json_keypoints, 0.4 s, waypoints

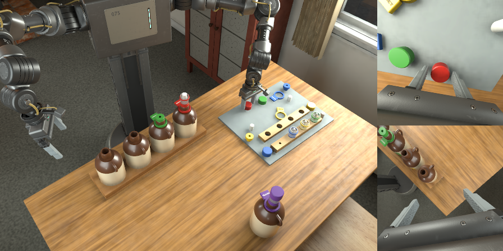R 602 -394 389, 6 25 -97, 97 -26 0, 110. L 411 473 34, 0 0 -100, 23 -97 0, 57. Base. Camera 1370 -266 1234, -60 26 -76, 39 92 0
{"right": {"points": [594.0, -423.7, 505.3, 538.9, -377.4, 389.4, 664.5, -410.7, 389.2]}, "left": {"points": [410.5, 472.7, 153.8, 419.6, 435.2, 33.8, 401.7, 510.2, 33.8]}, "base": [0.0, 0.0, 0.000]}

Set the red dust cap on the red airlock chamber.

{"right": {"points": [593.9, -423.7, 505.4, 538.8, -377.3, 389.4, 664.5, -410.7, 389.3]}, "left": {"points": [410.3, 472.0, 155.5, 417.0, 444.7, 35.5, 404.0, 499.4, 35.5]}}
